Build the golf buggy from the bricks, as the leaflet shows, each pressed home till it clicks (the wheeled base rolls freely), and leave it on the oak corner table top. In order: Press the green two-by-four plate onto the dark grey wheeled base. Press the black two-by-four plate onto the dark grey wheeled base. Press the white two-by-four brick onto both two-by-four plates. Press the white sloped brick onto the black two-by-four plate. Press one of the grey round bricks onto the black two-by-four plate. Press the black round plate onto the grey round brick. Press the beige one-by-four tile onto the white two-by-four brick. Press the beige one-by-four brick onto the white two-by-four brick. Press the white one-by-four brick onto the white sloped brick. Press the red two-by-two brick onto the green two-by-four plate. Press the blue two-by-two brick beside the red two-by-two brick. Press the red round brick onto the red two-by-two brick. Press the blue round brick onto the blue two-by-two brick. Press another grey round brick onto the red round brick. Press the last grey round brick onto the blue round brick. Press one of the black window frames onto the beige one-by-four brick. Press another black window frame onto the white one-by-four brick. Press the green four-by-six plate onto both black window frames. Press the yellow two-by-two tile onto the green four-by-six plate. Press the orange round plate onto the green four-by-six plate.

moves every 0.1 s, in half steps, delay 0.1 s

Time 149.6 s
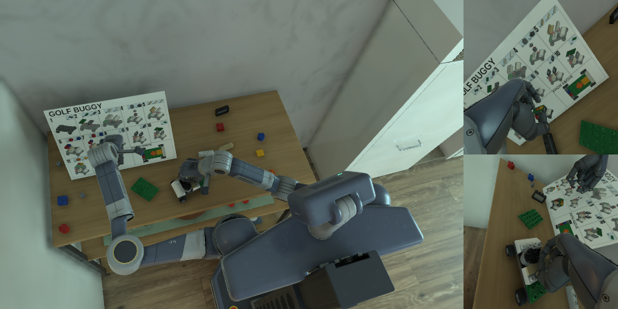C562 R482802380500600500404500527000t517541605i520550607m507546561r490544555l478542550e575791370 L420777393500600500517500402011t517471607i518435608m506457574r490460566l478461559e449729294

R504520499t501507497i500493496m500498505r500498503l501499503
R504524499t502510495i501490494m500499503r500499502
R504528499i501490495m499500500
R506532498t502511496r500501499l500500499
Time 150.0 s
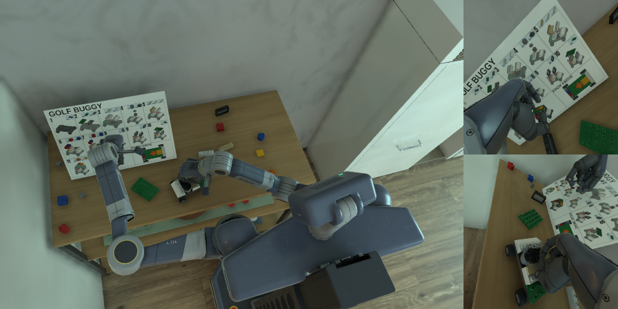C562 R482802380498600500404498527000t517541604i521551606m507544565r490542557l478541552e575791370 L420777393500600500517500402011t517471607i518435608m506457574r490460566l478461559e449729294

R506532500m500501498
R506530500
R506522500
R506512500r500500499
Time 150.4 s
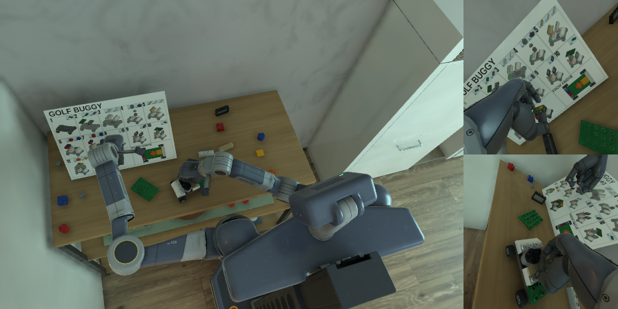C562 R482802380498600501404498527000t516541604i520551606m507545563r490543557l478541551e575791370 L420777392500600500517500402011t517471607i518435608m506457574r490460566l478461559e449729294

R506504500
R504500500
R504496499
R504496499
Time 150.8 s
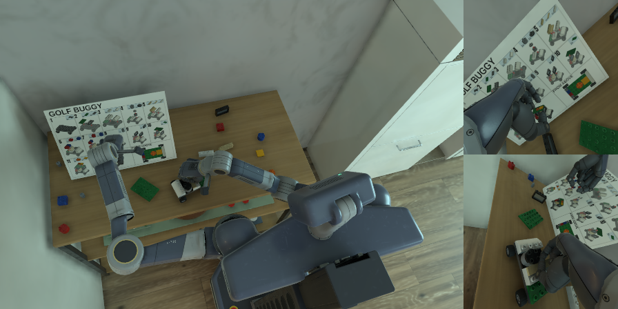C562 R483802380500600500404500527000t516541605i519551607m507545563r490543556l478541551e575790370 L420777393500600500517500402011t517471607i518435608m506457574r490460566l478461559e449729294

Ri502489493
Rt503510494
hold
hold
R513476499501504504500
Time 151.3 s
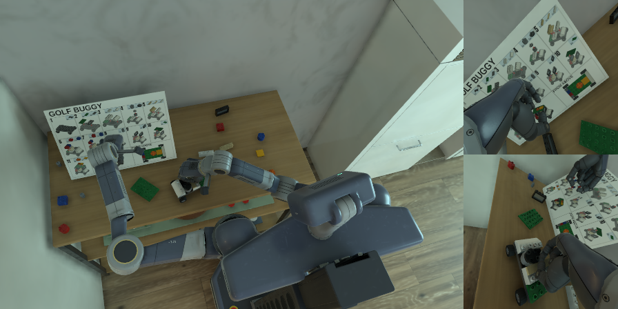C562 R483802380500600500404500527000t517541605i520550608m507545563r490543556l478541551e575790370 L420777393500600500517500402011t517471607i518435608m506457574r490460566l478461559e449729294

R527454502503512507500e508500510
R555444508507526512500t502506497i501493496m500501498r499501498l500501498
R585444514509538518500t501500500i500499499m500501497
R604452519513542521500m500500501r500500501l501500500
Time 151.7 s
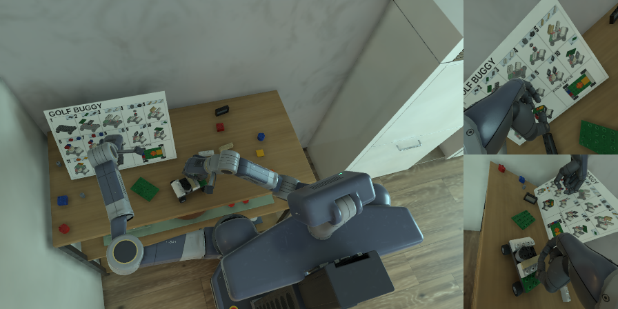C562 R491792381493600504409491540000t516541606i519550608m507546562r490543555l478542550e580794371 L420777393500600500517500402011t517471607i518435608m506457574r490460566l478461559e449729294

R612462522514542518500t501500499i501500499m500498504r500499503l501499503
R616470527515542516500t501500499m500498505r500498504l501499504
R616476534516540513500m500499504r500499503l501499503
R614482539517538510500m500500503r500499502l501499502
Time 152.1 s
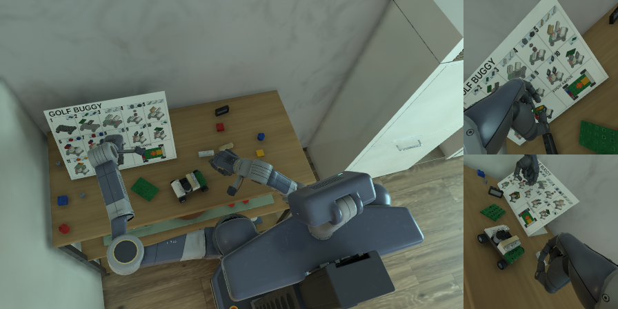C562 R515784388481596519429473565000t517540605i520552608m507544565r490542558l478541553e592804368 L420777393500600500517500402011t517471607i518435608m506457574r490460566l478461559e449729294

R612484544517536510500r500500502
R608486550516534509500l500500501
R606488555516532507500i500498499r500500501
R603490560515528505500t500501500
